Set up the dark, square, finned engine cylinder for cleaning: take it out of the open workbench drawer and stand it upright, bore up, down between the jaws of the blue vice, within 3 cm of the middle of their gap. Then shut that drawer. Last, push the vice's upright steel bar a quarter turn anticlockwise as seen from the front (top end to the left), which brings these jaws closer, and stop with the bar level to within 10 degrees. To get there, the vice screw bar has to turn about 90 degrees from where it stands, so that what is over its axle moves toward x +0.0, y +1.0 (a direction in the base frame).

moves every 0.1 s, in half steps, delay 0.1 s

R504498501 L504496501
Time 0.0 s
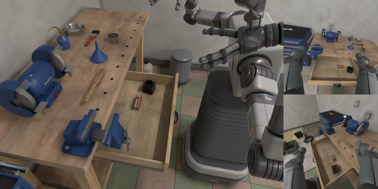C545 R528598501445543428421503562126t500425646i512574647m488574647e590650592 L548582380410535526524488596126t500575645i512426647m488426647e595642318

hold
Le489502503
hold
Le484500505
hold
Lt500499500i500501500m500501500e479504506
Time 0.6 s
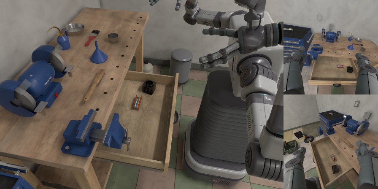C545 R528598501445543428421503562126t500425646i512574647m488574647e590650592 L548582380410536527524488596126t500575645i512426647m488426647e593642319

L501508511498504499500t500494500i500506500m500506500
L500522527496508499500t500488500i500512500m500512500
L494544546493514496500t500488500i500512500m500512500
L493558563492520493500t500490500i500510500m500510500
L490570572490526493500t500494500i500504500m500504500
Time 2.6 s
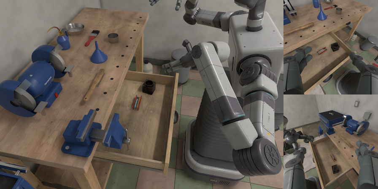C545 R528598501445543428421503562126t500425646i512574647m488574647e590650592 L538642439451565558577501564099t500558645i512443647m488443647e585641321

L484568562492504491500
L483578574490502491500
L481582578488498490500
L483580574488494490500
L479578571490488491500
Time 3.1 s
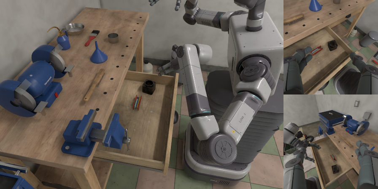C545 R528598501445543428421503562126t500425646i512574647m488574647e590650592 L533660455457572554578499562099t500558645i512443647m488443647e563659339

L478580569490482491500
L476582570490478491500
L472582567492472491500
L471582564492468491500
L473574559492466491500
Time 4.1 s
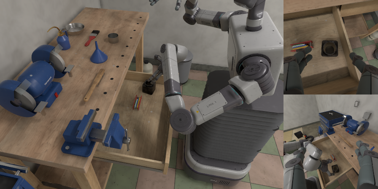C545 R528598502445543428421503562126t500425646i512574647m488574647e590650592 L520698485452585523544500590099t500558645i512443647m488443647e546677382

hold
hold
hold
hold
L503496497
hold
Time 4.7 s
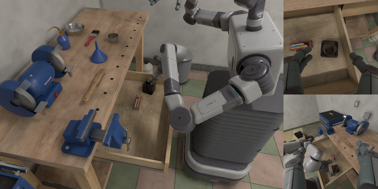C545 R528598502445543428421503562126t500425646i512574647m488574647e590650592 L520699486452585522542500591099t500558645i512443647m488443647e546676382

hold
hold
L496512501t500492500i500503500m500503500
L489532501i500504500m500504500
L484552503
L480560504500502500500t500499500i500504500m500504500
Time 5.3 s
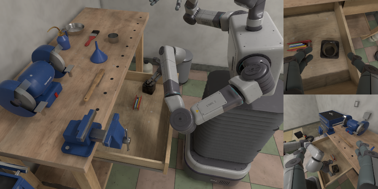C545 R528598502445543428421503562126t500425646i512574647m488574647e590650592 L518704486452585522542500591090t500552645i512445647m488445647e546677382

L479562506i500504500m500504500
L479558506t500501500i500504500m500504500
L481542507t500498500i500504500m500504500
L486530506t500497500i500504500m500504500
L492516504t500497500i500504500m500504500
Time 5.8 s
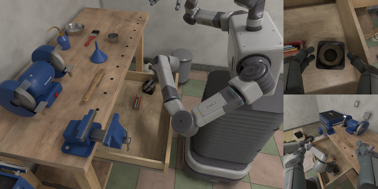C545 R528598502445543428421503562126t500425646i512574647m488574647e590650592 L513718488453585522543500590084t500551646i512451647m488451647e549681381

Lt500497500i500505500m500505500
Lt500497500i500505500m500505500
L501496498t500497500i500505500m500505500
Lt500497500i500505500m500505500
Lt500497500i500505500m500505500
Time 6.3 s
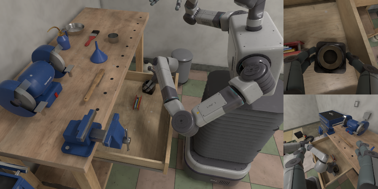C545 R528598502445543428421503562126t500425646i512574647m488574647e590650592 L512720488452585522543500590073t500547646i512457647m488457647e549681382

Lt500497500i500500499m500500499
Lt500496500i500499500m500499500
Lt500494500i500505500m500505500
Lt500481497i500516498m500516498
Lt500469493i500527495m500527495
Lt500466491i500528494m500528494
L503494499t500464490i500530494m500530494
L503476499
L501450498
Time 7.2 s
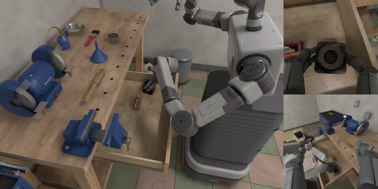C545 R528598502445543428421503562126t500425646i512574647m488574647e590650592 L512720488453585522543500590066t500542645i512460646m488460646e549681382

L497416495501500503500
L499392485e480472502
L493384475e480466496
L487388462500498500500
L478398449500496500500
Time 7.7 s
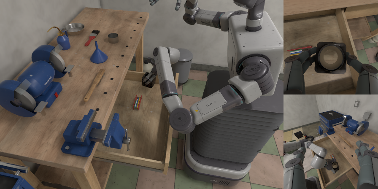C545 R528598502445543428421503562126t500425646i512574647m488574647e590650592 L511700486452585523543500590065t500542645i512460646m488460647e545675381

L472404436502494501500
L467416426499494502500
L465426420499494502500
L464436415500494500500
L461440410500494500500
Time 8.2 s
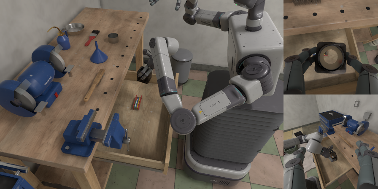C545 R528598502445543428421503562126t500425646i512574647m488574647e590650592 L503678469450584521539500592065t500542645i512460646m488460647e543665371

L460440408499494502500e520478443
L461444412501494503500
L461444410502492501500
L461442410500492500500
L461440410499494502500
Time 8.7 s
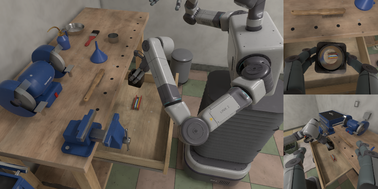C545 R528598501445543428421503562126t500425646i512574647m488574647e590650592 L492665446449584519534500594065t500542645i512460646m488460647e549658355

L461442412499494502500
L461442412499494502500
L460440409499492502500
L463442413500494500500
L461442410500494500500
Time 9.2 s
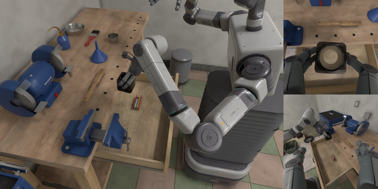C545 R528598501445543428421503562126t500425646i512574647m488574647e590650592 L480652422447583516528500596065t500542645i512460646m488460647e554651345

L461444410499494502500
L462448408499492502500
L462458408500494500500
L463470404500494500500
L464486402e510498488
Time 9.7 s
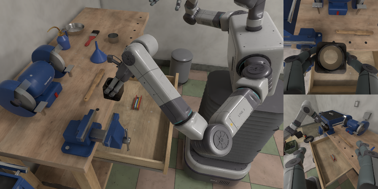C545 R528598501445543428421503562126t500425646i512574647m488574647e590650592 L469640398446583513523500597065t500542645i512460646m488460647e558644339

L465498401498496499500e509500490
L467514406499496497500
L473520414499496497500
L481520433499498497500
L490512453
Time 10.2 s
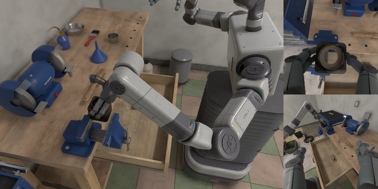C545 R528598501445543428421503562126t500425646i512574647m488574647e590650592 L459643372448584511520500598065t500542645i512460646m488460647e563644335

L497502478
hold
hold
hold
hold
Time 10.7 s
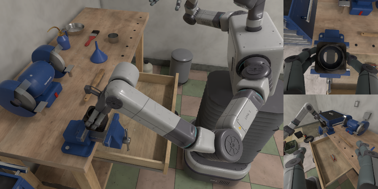C545 R528598501445543428421503562126t500425646i512574647m488574647e590650592 L457646366448585510519500598065t500542645i512460646m488460647e564644334

hold
L505490504
L506490506
hold
hold
hold
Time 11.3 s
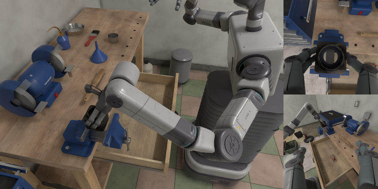C545 R528598501445543428421503562126t500425646i512574647m488574647e590650592 L457646366448585510519500598065t500542645i512460646m488460647e564644334

L506492502501500498500
L506494502499500497500
L504498501499500497500
L504498501499500496500
L504500501
L504500501
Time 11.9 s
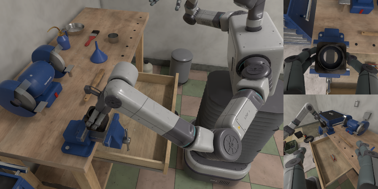C545 R528598501445543428421503562126t500425646i512574647m488574647e590650592 L457647366450586510519500598065t500542645i512460646m488460647e563644335

L506504502
L506502502
L506502502
L506502502
L506502502
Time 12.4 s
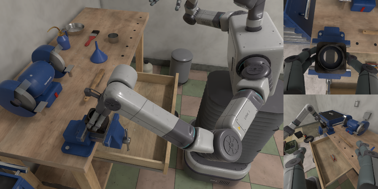C545 R528598501445543428421503562126t500425646i512574647m488574647e590650592 L457650366451586510519500598065t500542645i512460646m488460647e564645334

L504502501
L504502501
L506504502
L506502502
L506502502
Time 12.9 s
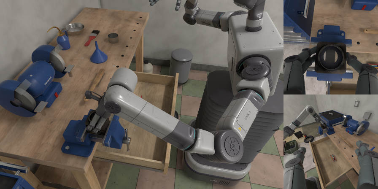C545 R528598501445543428421503562126t500425646i512574647m488574647e590650592 L457653366451586510519500598065t500542645i512460646m488460647e565645333

L504502501
L504502501
L506502502
L506502502
L506504502
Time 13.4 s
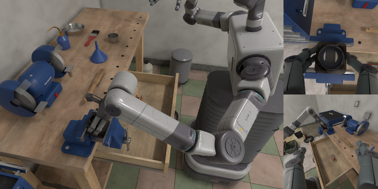C545 R528598501445543428421503562126t500425646i512574647m488574647e590650592 L457656366451586510519500598065t500542645i512460646m488460647e566646333

L504502501
L504502501
L504502501
L506504502
L506502502
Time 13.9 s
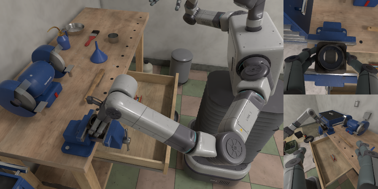C545 R528598501445543428421503562126t500425646i512574647m488574647e590650592 L457659366451586510519500598065t500542645i512460646m488460647e567647332

L506502502
L506502502
L504502501
L504502501
L504502501
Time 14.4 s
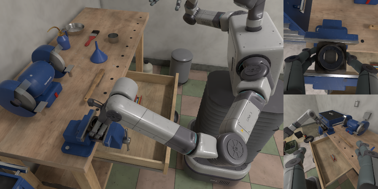C545 R528598501445543428421503562126t500425646i512574647m488574647e590650592 L457662366451586510519500598065t500542645i512460646m488460647e568648332

L506504502
L506502502
L506502502
L504504499
L504508499
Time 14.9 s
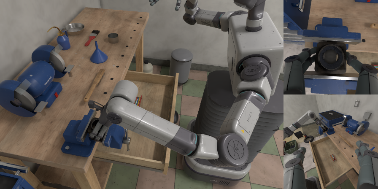C545 R528598501445543428421503562126t500425646i512574647m488574647e590650592 L457665366450586510519500598065t500542645i512460646m488460647e569648331

L504492501
hold
hold
hold
hold
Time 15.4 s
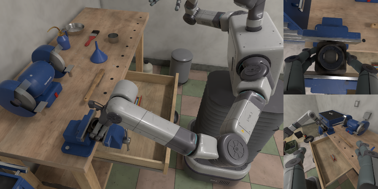C545 R528598501445543428421503562126t500425646i512574647m488574647e590650592 L457665366451586510519500598065t500542645i512460646m488460647e569648331

L504492501
hold
L504492501
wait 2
L504496501t500478496i500518497m500518497
Lt500496500i500503500m500503500
Lt500501500i500499500m500499500
Lt500501500i500498500m500498500
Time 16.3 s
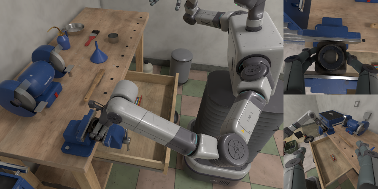C545 R528598501445543428421503562126t500425646i512574647m488574647e590650592 L457664366451586510519500598069t500545645i512459647m488459647e569648331

Lt500501500i500498500m500498500
Lt500501500i500498500m500498500
Lt500505500i500494500m500494500
Lt500506500i500494500
Lt500504500
Lt500501500
Lt500499500
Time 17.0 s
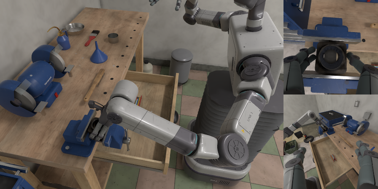C545 R528598501445543428421503562126t500425646i512574647m488574647e590650592 L457664366451586510519500598081t500551645i512452647m488452647e569648331

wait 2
L508474501t500504500i500496500m500495500
L515450499i500495500
L528424505
L543418518498498499500
L557428545499492502500
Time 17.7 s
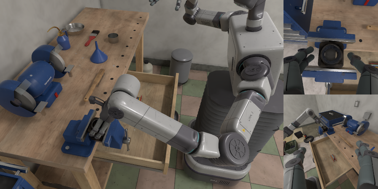C545 R528598501445543428421503562126t500425646i512574647m488574647e590650592 L460656366451586510519500598088t500553645i512448647m488448647e569646331

L566454569499488502500
L569482585500488500500
L570494590500486500500
L570500591500486500500
L571500594499486502500
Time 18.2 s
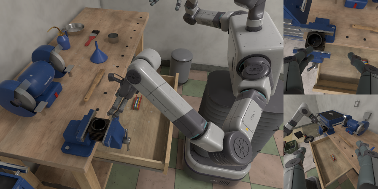C545 R528598501445543428421503562126t500425646i512574647m488574647e590650592 L476647383449586504510501600089t500554645i512447647m488447647e569643330

L571502594501486503500
L571504594502486501500
L570504590500486500500e458498533
L574508591500486500500e459478531
L578512586500486500500e462466528
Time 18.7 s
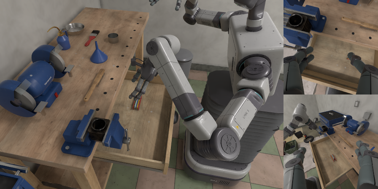C545 R528598501445543428421503562126t500425646i512574647m488574647e590650592 L494648407448585498497501600089t500554645i512447647m488447647e562645336

L579518582502486501500e462462534
L580524578501486503500e460462540
L581530574500486500500e456462545
L583536570500486500500e456456553
L582540566500484500500e455454555
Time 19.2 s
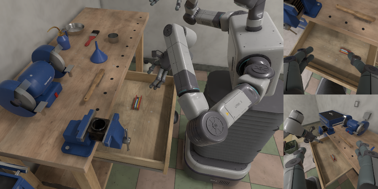C545 R528598501445543428421503562126t500425646i512574647m488574647e590650592 L514654428447584491484501599089t500554645i512447647m488447647e552635345

L584544558502484501500e459454563
L587550555502486501500e460452571
L586554553500486500500e459452582
L587556551500486500500e462446593
L585558548500486500500e467444603
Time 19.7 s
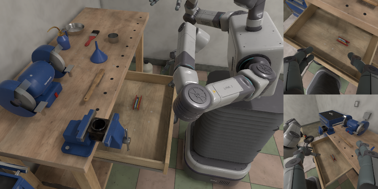C545 R528598501445543428421503562126t500425646i512574647m488574647e590650592 L538669445448584483470501595089t500554645i512447647m488447647e539619368

L586558546502486501500e477444619
L585560544503486499500e487448626
L585564544501486498500e496448637
L574572538500490500500e506458634
L562582530e503496614
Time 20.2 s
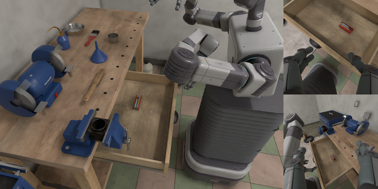C545 R528598502445543428421503562126t500425646i512574647m488574647e590650592 L557684455450583477459501591089t500554645i512447647m488447647e535607396

L549596518e498538592
L536604507501506498500
L521604500501510498500
L514598496502512501500
L509576497502510501500
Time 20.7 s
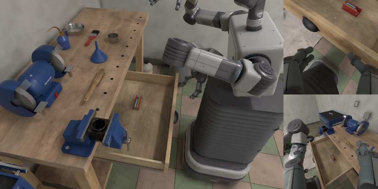C545 R528598502445543428421503562126t500425646i512574647m488574647e590650592 L568709460449583477461501592089t500554645i512447647m488447647e536615421

L508554496500508500500
L505528497
hold
hold
hold
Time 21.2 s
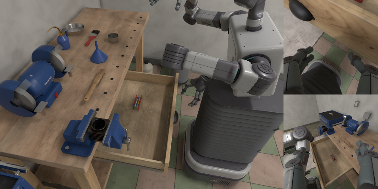C545 R528598502445543428421503562126t500425646i512574647m488574647e590650592 L570722460448583480466501594089t500554645i512447647m488447647e536623426

hold
hold
L499500496
hold
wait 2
L487498502
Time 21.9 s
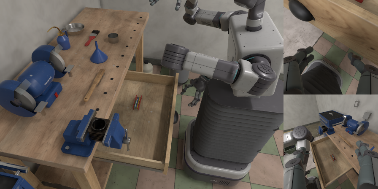C545 R528598502445543428421503562126t500425646i512574647m488574647e590650592 L569722459448583480466501594089t500554645i512447647m488447647e536623426

L472498504
L460496506
L458496506
L449498509499502510500
L433500512495504522500
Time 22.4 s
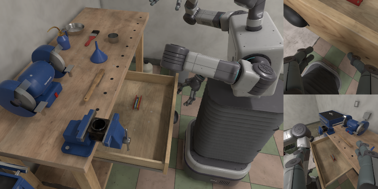C545 R528598502445543428421503562126t500425646i512574647m488574647e590650592 L562722461448583481467501594087t500552645i512447647m488447647e535621421

L414500514493504529500t500504500
L405500516493502534500t500505500e511486531
L402498517495502536500t500507500
L402498517493502536500t500508500
L406498518493504534500
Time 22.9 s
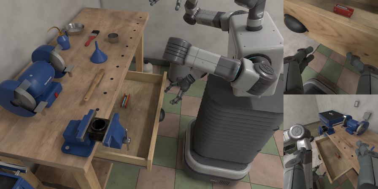C545 R528598502445543428421503562126t500425646i512574647m488574647e590650591 L541723465428566480473500596085t500550645i512447647m488447647e537618428

L406498518493504536500t500509500
L406496518495504536500t500510500
L405496520495504534500t500511500e500530513
L403496520495506534500t500511499e498538508
L407498516494504532500t500512499
